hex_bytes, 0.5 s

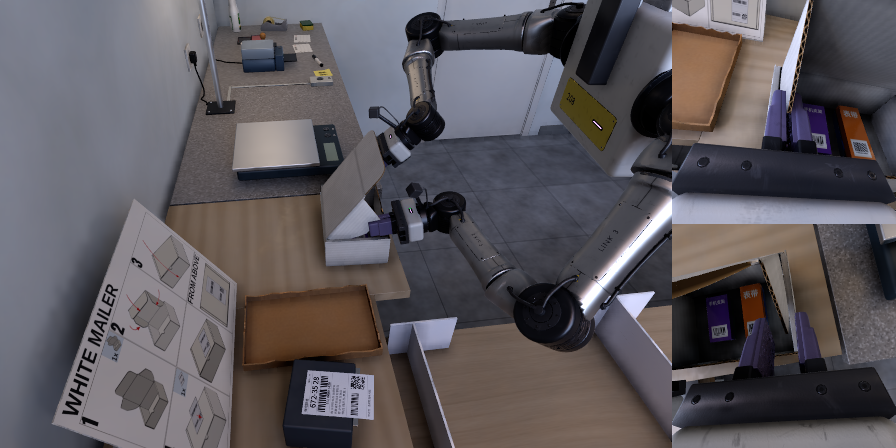R 90 594 939, -74 67 -5, -6 1 100, 24. L 87 632 734, -98 17 -9, -9 -1 100, 2. Camera 741, 0 65 76, 100 0 0

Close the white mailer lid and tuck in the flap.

95E9C35EB9036AA65A9F7800800800800800800FFF
